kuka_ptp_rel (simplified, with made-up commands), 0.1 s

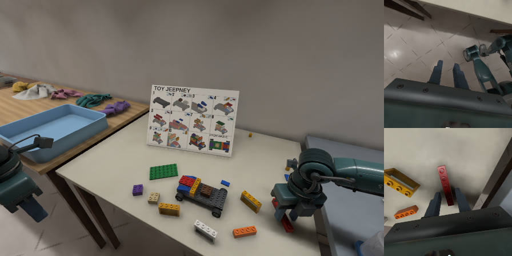R joints 82 75 -99 126 -101 78 56, 345 -305 26, 0 0 -100, -7 -100 0, 34. L joints 114 80 -107 127 97 -92 14, 340 326 149, 0 0 -100, -53 -85 0, 26. Torso joints 291. Base. Camera 119 -7 491, 84 -7 -53, -8 -100 0

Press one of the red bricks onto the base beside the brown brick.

R: PTP_REL {A1 -0.14, A2 0.03, A3 -0.07, A4 -0.18, A5 -0.11, A6 -0.19, A7 -0.17}
